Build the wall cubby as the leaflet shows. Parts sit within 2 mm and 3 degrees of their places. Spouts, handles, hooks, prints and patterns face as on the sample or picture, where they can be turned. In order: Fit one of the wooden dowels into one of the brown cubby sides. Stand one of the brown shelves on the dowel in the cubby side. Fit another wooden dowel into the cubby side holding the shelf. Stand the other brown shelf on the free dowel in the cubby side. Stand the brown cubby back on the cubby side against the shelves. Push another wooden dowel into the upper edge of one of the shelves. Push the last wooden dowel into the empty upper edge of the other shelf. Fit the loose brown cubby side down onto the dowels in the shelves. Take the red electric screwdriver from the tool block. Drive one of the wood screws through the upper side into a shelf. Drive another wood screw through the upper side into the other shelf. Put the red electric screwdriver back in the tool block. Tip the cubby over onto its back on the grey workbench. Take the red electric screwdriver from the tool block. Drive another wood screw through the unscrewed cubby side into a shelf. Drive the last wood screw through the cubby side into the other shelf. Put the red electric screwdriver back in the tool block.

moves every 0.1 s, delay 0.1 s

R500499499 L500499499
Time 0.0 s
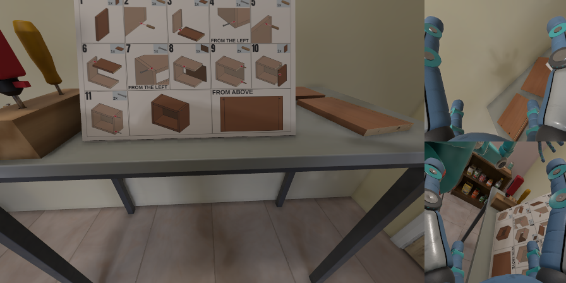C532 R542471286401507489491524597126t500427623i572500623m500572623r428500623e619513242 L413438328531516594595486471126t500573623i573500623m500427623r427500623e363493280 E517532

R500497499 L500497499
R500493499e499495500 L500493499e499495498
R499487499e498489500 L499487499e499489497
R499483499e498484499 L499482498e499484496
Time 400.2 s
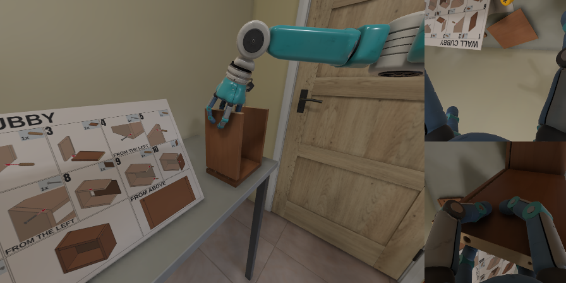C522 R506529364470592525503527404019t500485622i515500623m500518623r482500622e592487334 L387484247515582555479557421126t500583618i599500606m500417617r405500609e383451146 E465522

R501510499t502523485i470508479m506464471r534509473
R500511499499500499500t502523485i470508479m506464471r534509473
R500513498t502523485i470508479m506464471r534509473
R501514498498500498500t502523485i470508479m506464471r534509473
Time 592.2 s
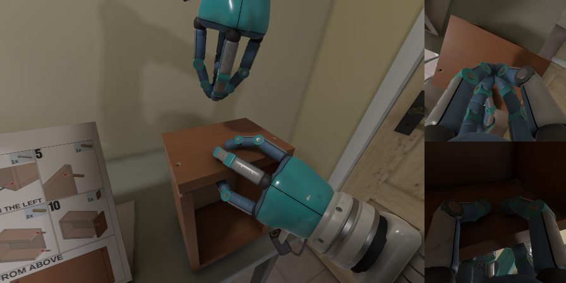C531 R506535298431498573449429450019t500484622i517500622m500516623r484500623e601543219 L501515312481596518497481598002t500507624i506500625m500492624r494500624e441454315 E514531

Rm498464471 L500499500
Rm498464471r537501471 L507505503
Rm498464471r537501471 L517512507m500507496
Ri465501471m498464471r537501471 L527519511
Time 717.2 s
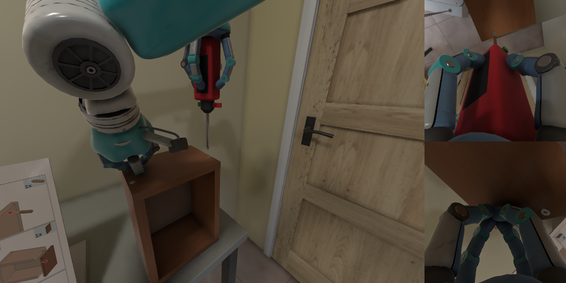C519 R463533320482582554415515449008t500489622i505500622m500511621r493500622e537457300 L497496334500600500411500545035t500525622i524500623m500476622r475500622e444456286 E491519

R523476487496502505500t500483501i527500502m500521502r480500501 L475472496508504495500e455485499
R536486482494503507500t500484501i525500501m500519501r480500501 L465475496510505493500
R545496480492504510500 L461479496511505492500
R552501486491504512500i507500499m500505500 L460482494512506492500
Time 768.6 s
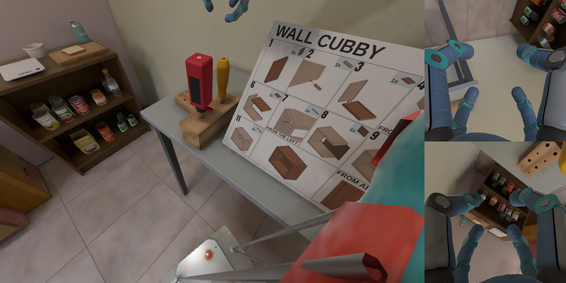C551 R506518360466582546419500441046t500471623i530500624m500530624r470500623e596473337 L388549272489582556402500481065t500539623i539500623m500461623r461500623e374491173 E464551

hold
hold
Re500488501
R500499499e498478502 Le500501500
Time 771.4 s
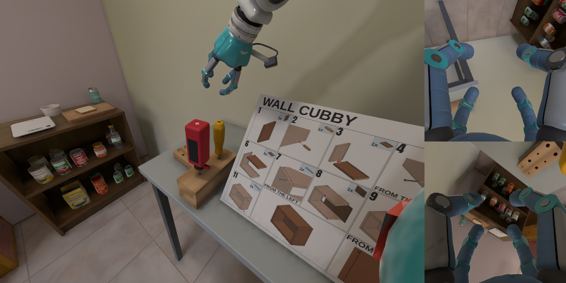C533 R504524358465582546420500440046t500471623i530500624m500530624r470500623e589454336 L388554267488582556402500479065t500539623i539500623m500461623r461500623e376497169 E463534

hold
R497500492498498497500t500498500i501500500m500501500r499500500 L500499499
R494501484494497494500t500490500i509500500m500509500r490500500
R491502478491496491500
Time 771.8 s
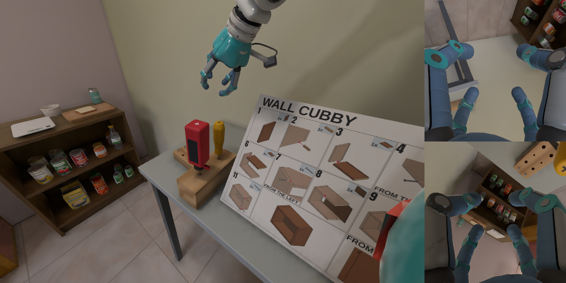C533 R502525353469586540422501438055t500465623i533500624m500534624r466500623e587454337 L388554267488582556402500479065t500539623i539500623m500461623r461500623e376497168 E463534

R489504475489495490500r492500500
R488504473489494489500
R489504471489493489500
R488504471488494489500e470496505
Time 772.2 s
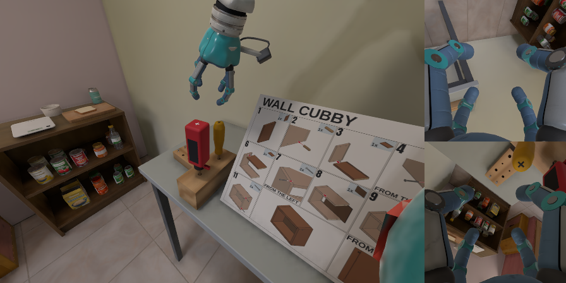C533 R498527343479595524427502431064t500461623i538500624m500539624r461500623e576453340 L388554267488582556402500479065t500539623i539500623m500461623r461500623e376497168 E463534

R488505472488494489500
R489504473489494489500
R490504474489495490500
R491503479491496492500
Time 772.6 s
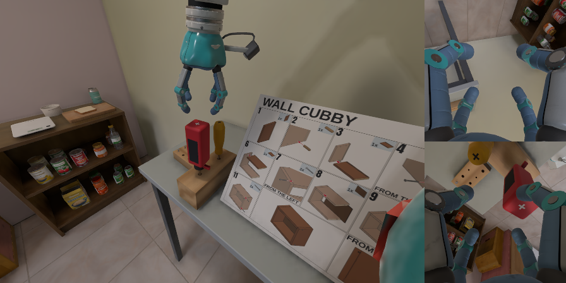C533 R493530331494600506434500425064t500461623i539500624m500539624r461500623e563453341 L388554267488582556402500479065t500539623i539500623m500461623r461500623e376497168 E463534

R494502485494497494500
R497500492497498497500
R500499497
hold
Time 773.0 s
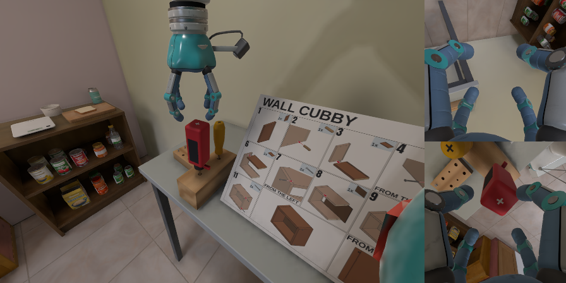C533 R491530326500600500436500423064t500461623i539500624m500539624r461500623e558454341 L388554267488582556402500479065t500539623i539500623m500461623r461500623e376497168 E463534

hold
R501502498501496500500
R502505497501492500500
R502508496501491500500
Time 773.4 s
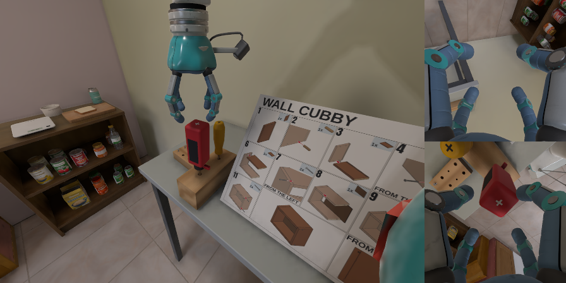C533 R492532326499600501442500418064t500461623i539500624m500539624r461500623e558454341 L388554267488582556402500479065t500539623i539500623m500461623r461500623e376497168 E463534

R503510496501491500500
R502516497501493500500
R501522499501496500500
R501526500
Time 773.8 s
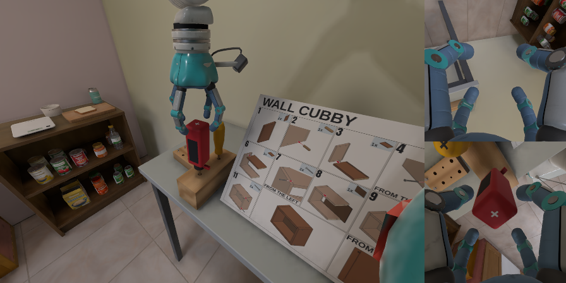C533 R492541325500600502449501414064t500461623i539500624m500539624r461500623e557459342 L388554267488582556402500479065t500539623i539500623m500461623r461500623e376497168 E463534

R501527500e493513501
R500527500
R500525500
R500523500
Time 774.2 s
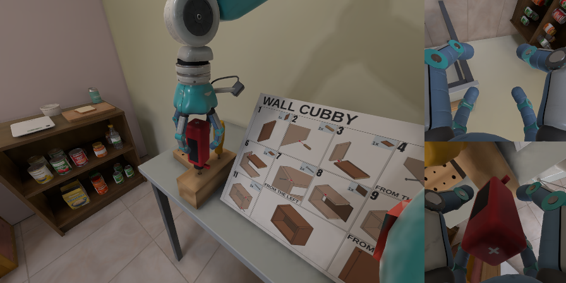C533 R492551325500600502449501414064t500461623i539500624m500539624r461500623e554464343 L388554267488582556402500479065t500539623i539500623m500461623r461500623e376496168 E463534

R501520500
R501511499
hold
hold
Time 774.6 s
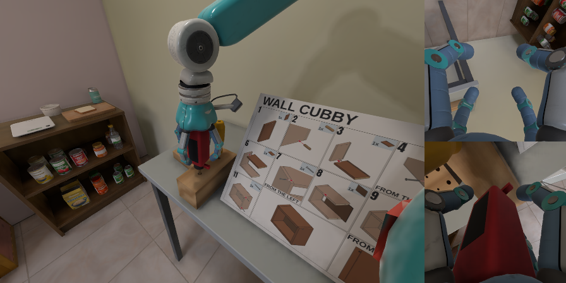C533 R492556325499600502449501414064t500461623i539500624m500539624r461500623e553468343 L388554267488582556402500479065t500539623i539500623m500461623r461500623e375496168 E463534

hold
Rt500504500i495500500m500495500r504500500
Rt500505500i494500500m500494500r505500500
Rt500505500r505500500
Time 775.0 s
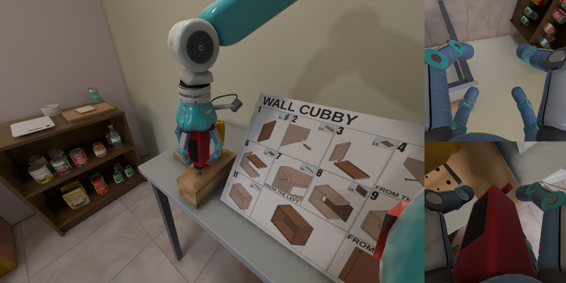C533 R492556325500600502449501414059t500463623i536500624m500536624r463500623e553468343 L388554267488582556402500479065t500539623i539500623m500461623r461500623e376496168 E463534

Rt500505500i494500500m500494500r506500500
Rt500505500i494500500m500494500r506500500
Rt500505500i494500500m500494500r506500500
Rt500505500i494500500m500494500r506500500
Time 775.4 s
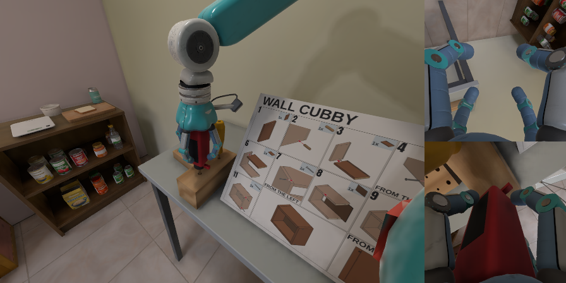C533 R492556325500600502449501414045t500470623i529500624m500529624r470500623e553468343 L388554267488582556402500479065t500539623i539500623m500461623r461500623e376496168 E463534

Rt500505500i494500500m500494500r506500500
Rt500505500i494500500m500494500r506500500
Rt500501500m500494500r501500500
R500499499t500506498i489500496m500490496r510500496
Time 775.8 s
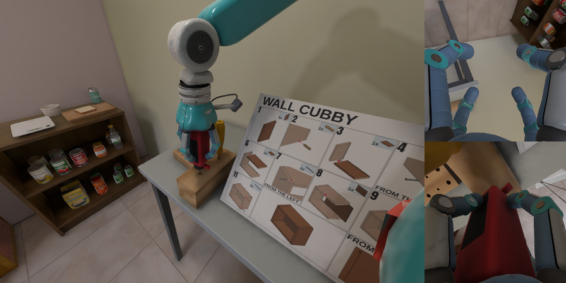C533 R492556325500600502449501414039t500472624i525500624m500525624r473500624e553468343 L388554267488582556402500479065t500539623i539500623m500461623r461500623e375496168 E463534

Rt500517492i474500486m500475486r526500487
Rt500527485i463500475m500464475r538500476
Rt500529483i461500472m500462472r539500473
Rt500528484i462500473m500463474r539500474
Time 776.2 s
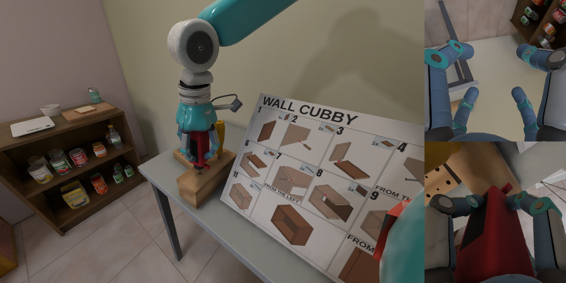C533 R492556325500600502449502414035t500474622i524500623m500523623r475500623e553468343 L388554267488582556402500479065t500539623i539500623m500461623r461500623e376496168 E463534

Rr538500474
hold
hold
R500485499
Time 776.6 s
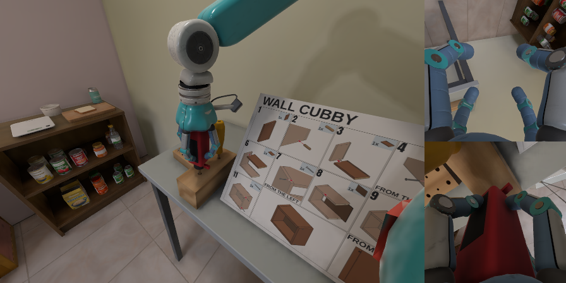C533 R492556325500600502449502414035t500474622i523500623m500523623r475500623e553468343 L388554267488582556402500479065t500539623i539500623m500461623r461500623e376496168 E463534

R500472499
R501463499
R500461500
R496463506500502500500
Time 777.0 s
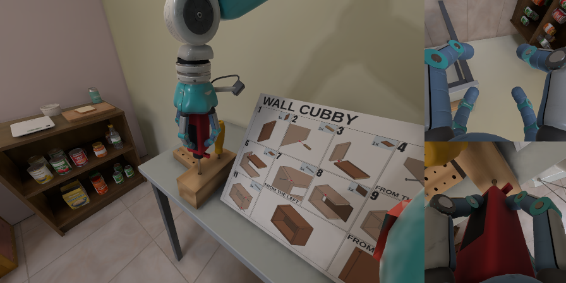C533 R492543325499600502449502414035t500474622i524500623m500523623r475500623e556461342 L388554267488582556402500479065t500539623i539500623m500461623r461500623e375496168 E463534

R491471515500506500500
R483485529499511500500e493494499
R476497541499515500500e482502499
R473503546500517500500
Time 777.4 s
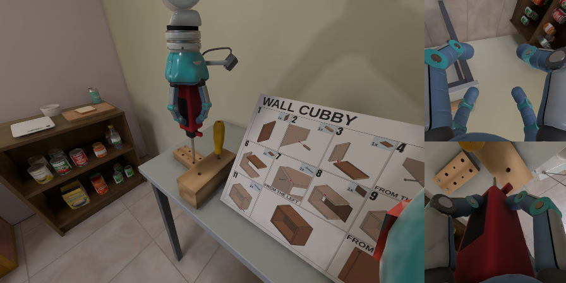C533 R483537340500600501434501424035t500474622i523500623m500523623r475500623e552458342 L388554267488582556402500479065t500539623i539500623m500461623r461500623e376497168 E463534

R473505546500518500500
R474504545500517500500
R475503542500516501500
R480502535500514501500
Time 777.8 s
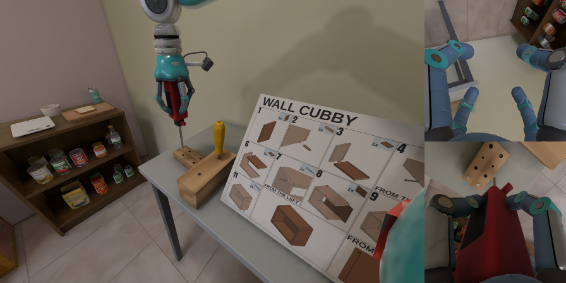C533 R473540357500600500419500441035t500474622i523500623m500523623r475500623e540466340 L388554267488582556402500479065t500539623i539500623m500461623r461500623e376497168 E463534

R485501526501510500500
R492499513501505500500
R498498503
hold
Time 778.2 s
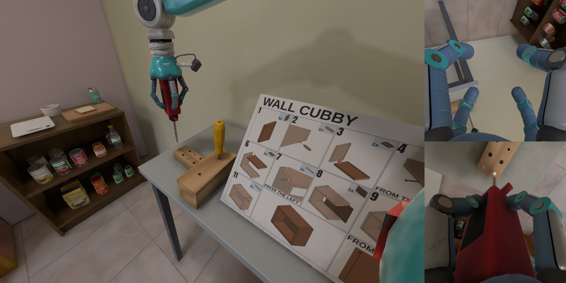C533 R469541364500600500414500449035t500474622i523500623m500523623r475500623e534469338 L388554267488582556402500479065t500539623i539500623m500461623r461500623e376497168 E463534

hold
R500506500
R500515499e495507499
R500517499
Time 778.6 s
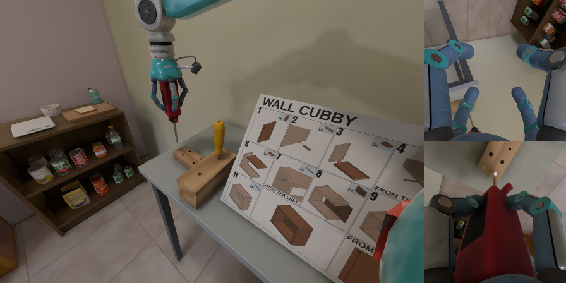C533 R469545364500600500414500449035t500474622i523500623m500523623r475500623e533471338 L388554267488582556402500479065t500539623i539500623m500461623r461500623e376497168 E463534

R500513499
R500511499
R501508499
R501506499
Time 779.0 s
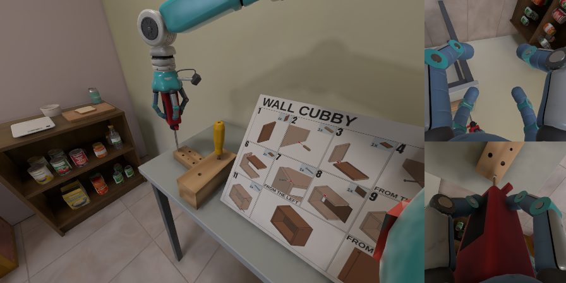C533 R469549365500600500414500449035t500474622i523500623m500523623r475500623e532474338 L388554267488582556402500479065t500539623i539500623m500461623r461500623e376497169 E463534

R501505499
hold
Ri462499473r538499475
hold
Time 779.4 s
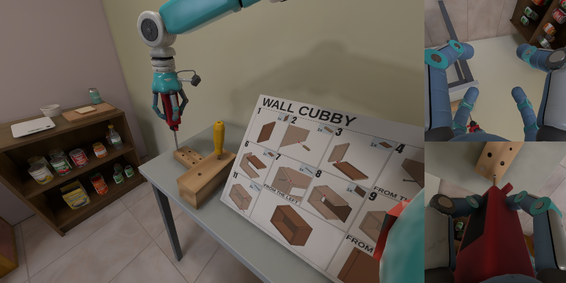C533 R468550364500600500414500449035t500475622i523500623m500523623r475500623e532474338 L388555267488582556402500479065t500539623i539500623m500461623r461500623e376497169 E463534

R502502500
R502494500
R502486500
R501477499
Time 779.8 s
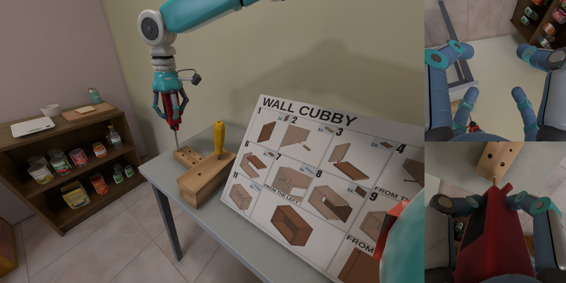C533 R469548364500600500414500449035t500475622i523500623m500523623r475500623e533473338 L388555267488582556402500479065t500539623i539500623m500461623r461500623e376497168 E463534

R500474498i462499473r538499475
R500476498i462499473r538499475
R501481500i462499473r538499475
R501489500i462499473m499463474r538499475
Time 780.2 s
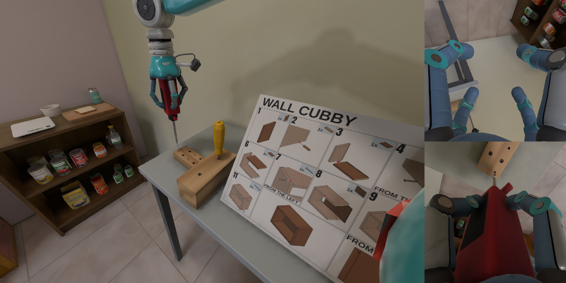C533 R469539364500600500414500449035t500474622i523500623m500523623r475500623e534468339 L388554267488582556402500479065t500539623i539500623m500461623r461500623e376497168 E463534

Ri462499473m499463474r538499475
Ri462499473m499463474r538499475
Ri462499473m499463474r538499475
R501495498501500501500i462499473m499463474r538498475 L501494499
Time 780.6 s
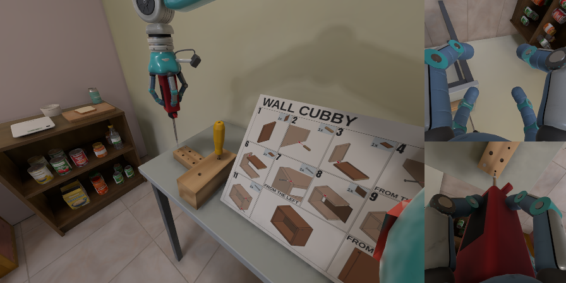C533 R469538364500600500414500449035t500474622i523500623m500523623r475500623e534468339 L388554267488582556402500479065t500539623i539500623m500461623r461500623e376497168 E463534

R504486494504499503500i462498473m499463474r538498475e513484503 L501483499
R508474489508499505500i462498473m499463474r538498475 L501469500
R512465484510498507500i462498473m499463474r538498475 L502457500
R514460481512498508500i462498473m499463474r538498475 L501450499
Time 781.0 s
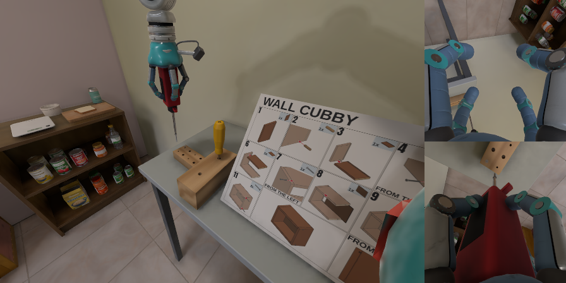C533 R472529360493599510415500447035t500474622i523500623m500523623r475500623e544458340 L388543267488582556402500479065t500539623i539500623m500461623r461500623e374490168 E463534

R514457481513498509500i462498473m499463474r538498475 L501448500
R513457480513497509500i462498473m499463474r538498475 L501448500
R513458480513497509500i462498473m499463474r538498475 L501449500
R514459480513497509500i462498473m499463474r538498475e529475493 L501453500
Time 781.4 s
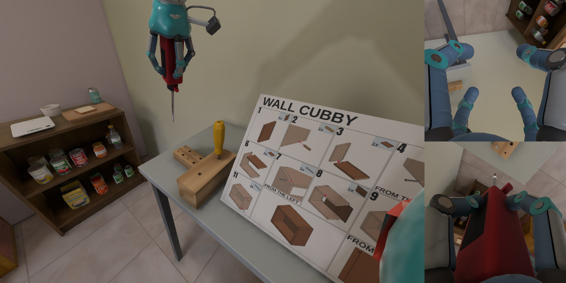C533 R477512353479593529417499444035t500474622i523500623m500523623r475500623e558446339 L388521267488582556402500480065t500539623i539500623m500461623r461500623e372478169 E463534

R513459481513497509500i462498473m499463474r538498475e527477492 L501462500
R512463482512498508500i462498473m499463474r538498475e523482492 L501473500
R509471486509498506500i462498473m499463474r538498475e517488493 L500486499
R506479491506499504500i462498473m499463474r538498475e511492495
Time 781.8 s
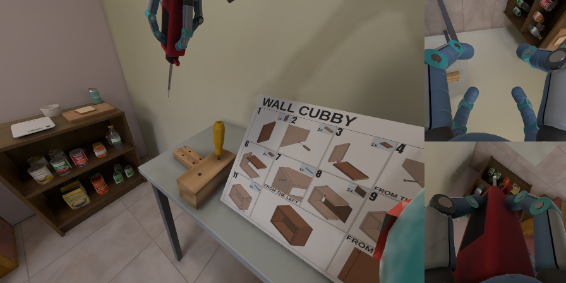C533 R482496346467583545419500441035t500475622i523500623m500523623r475500623e568438336 L388509268488582556402500480065t500539623i539500623m500461623r461500623e372472169 E463534

R503489495i462498473m499463474r538498475
Ri462498473m499463474r538498475
Ri462498473m499463474r538498475
Ri462498473m499463474r538498475
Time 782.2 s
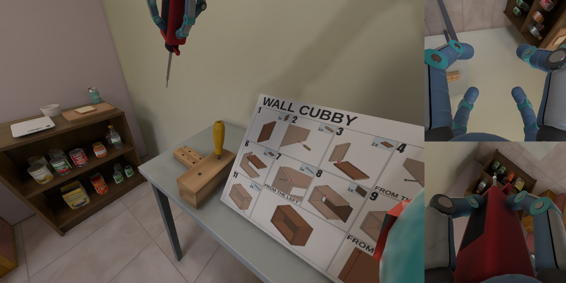C533 R482494345466582546419500441035t500475622i523500623m500523623r475500623e569437335 L388509268488582556402500480065t500539623i539500623m500461623r461500623e372472169 E463534

R502498500i462498473m499463474r538498475 L502499500
Ri462498473m499463474r538498475 B500501497
Ri462498473m499463474r538498475 B500501493
Ri462498473m499463474r538498475 B500501487
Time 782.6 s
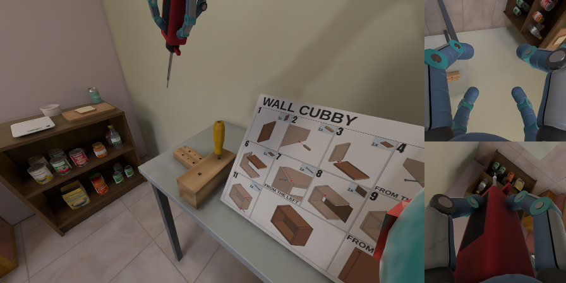C533 R483495346466582546419500441035t500475622i523500623m500523623r475500623e570437335 L388510268488582556402500480065t500539623i539500623m500461623r461500623e372473169 E463534

R501497498i462498473m499463474r538498475 B500501481
Ri462498473m499463474r538498475 B500500476
Ri462498473m499463474r538498475 B500499473
R501498499i462498473m499463474r538498475 B501498470
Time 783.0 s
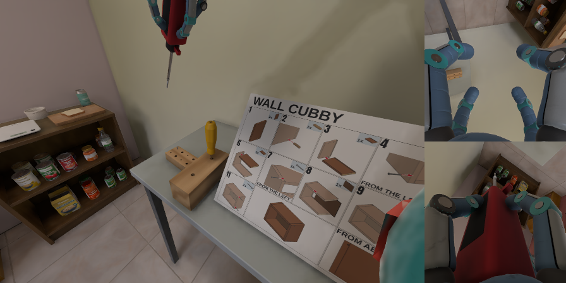C533 R483494345466582546419500441035t500475622i523500623m500523623r475500623e570437335 L388509268488582556402500480065t500539623i539500623m500461623r461500623e372473170 E463534

Ri462498473m499463474r538498475 L500499500 B501497466
Ri462498473m499463474r538498475 L500499501 B501496461
R501498500i462498473m499463474r538498475 B501495457
Ri462498473m499463474r538498475 B501494454
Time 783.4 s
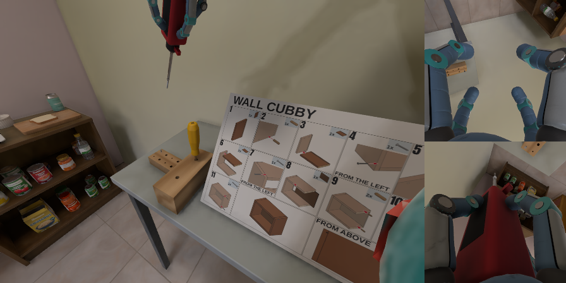C533 R483494346466582546419500441035t500475622i523500623m500523623r475500623e568437337 L388509268488582556402500480065t500539623i539500623m500461623r461500623e373473168 E463534

Ri462498473m499463474r538498475 B501492451
Ri462498473m499463474r538498475 B501491447
Ri462498473m499463474r538498475 B501489444
R501498499i462498473m499463474r538498475 L501499500 B501487441
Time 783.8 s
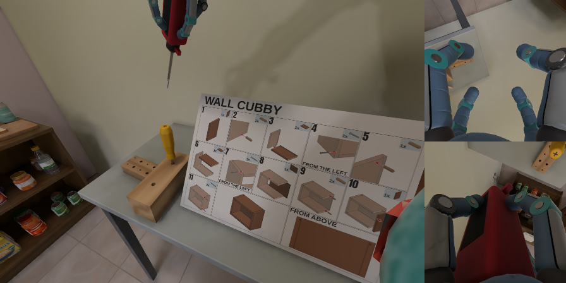C533 R483494346466582546419500441035t500475622i523500623m500523623r475500623e567437337 L388509268488582556402500480065t500539623i539500623m500461623r461500623e373473167 E463534

Ri462498473m499463474r538498475 B502485437
R501498500i462498473m499463474r538498475 B503483434
Ri462498473m499463474r538497475 L500499501 B503481434
Ri462498473m499463474r538497475 B503479435
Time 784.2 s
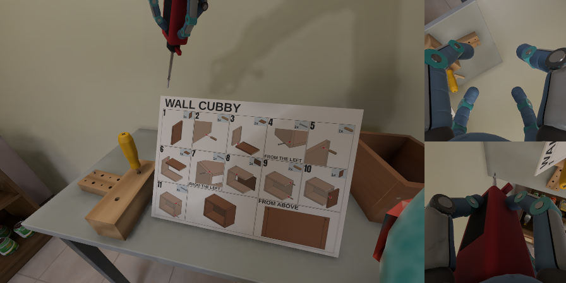C533 R483495346466582546419500441035t500475622i523500623m500523623r475500623e570437335 L388509268488582556402500480065t500539623i539500623m500461623r461500623e372473170 E463534

Ri462497473m499463474r538497475 B503477434
Ri462497473m499463474r538497475 B503475433
Ri462497473m499463474r538497475 L501499501 B503472431
Ri462497473m499463474r538497475 B503470427
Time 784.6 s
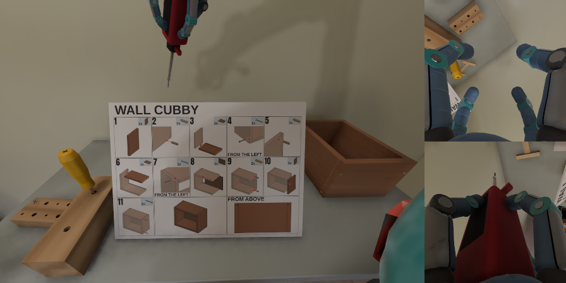C533 R483494346466582546419500441035t500475622i523500623m500523623r475500623e570437335 L388509268488582556402500480065t500539623i539500623m500461623r461500623e372473170 E463534

R501498500i462497473m499463474r538497475 B503468431
Ri462497473m499463474r538497475 B502465436
Ri462497473m499463474r538497475 B501462437
Ri462497473m499463474r538497475 B501459437
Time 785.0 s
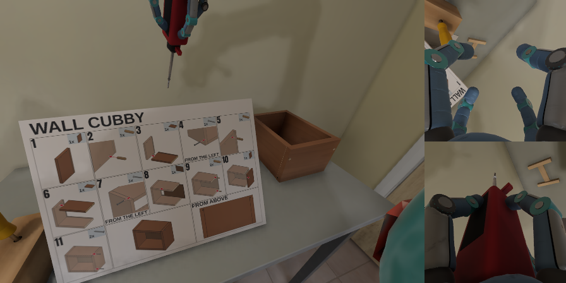C533 R483494346466582546419500441035t500475622i523500623m500523623r475500623e570437335 L388509268488582556402500480065t500539623i539500623m500461623r461500623e372473171 E463534

Ri462497473m499463474r538497475 B501456436
Ri462497473m499463474r538497475 B501454434
Ri462497473m499463474r538497475 B501451434
Ri462497473m499463474r538497475 B501448435
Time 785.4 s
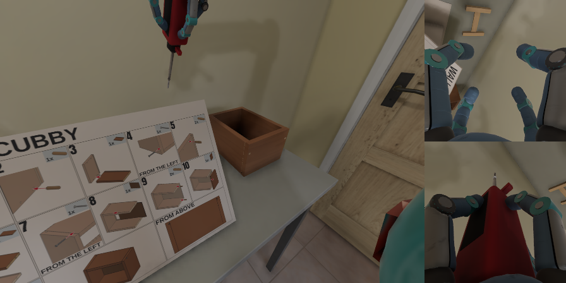C533 R483494346466582546419500441035t500475622i523500623m500523623r475500623e567437337 L388509268488582556402500480065t500539623i539500623m500461623r461500623e374473166 E463534

Ri462497473m499463474r538497475 B500445435
R501498500i462497473m499463474r538497475 B500442436
Ri462497473m499463474r538497475 B500439438
Ri462497473m499463474r538497475 B501436440
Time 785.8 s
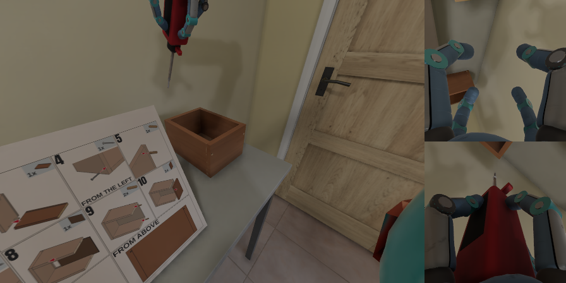C533 R483495346466582546419500441035t500475622i523500623m500523623r475500623e571437335 L388509269488582556402500480065t500539623i539500623m500461623r461500623e372473170 E463534

Ri462497473m499463474r538497475 B503433438
Ri462497473m499463474r538497475 L501499500 B505431431
Ri462497473m499463474r538497475 B509429436
R500499502i462497473m499463474r538497475 B510428441
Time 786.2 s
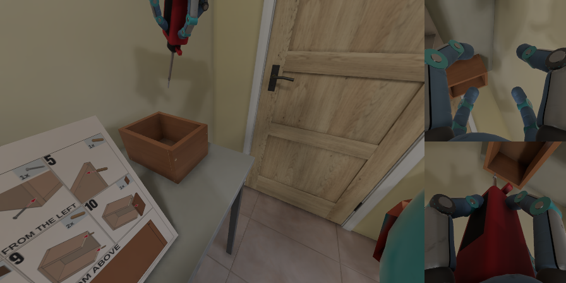C533 R483495346466582546419500441035t500475622i523500623m500523623r475500623e570437335 L389509269488582556402500480065t500539623i539500623m500461623r461500623e371473171 E463534

Ri462497473m499463474r538497475 B510426444
Ri462497473m499463474r538497475 L500498498 B509424450
Ri462497473m499463474r538497475 B509422454
Ri462497473m499463474r538497475 B508420456
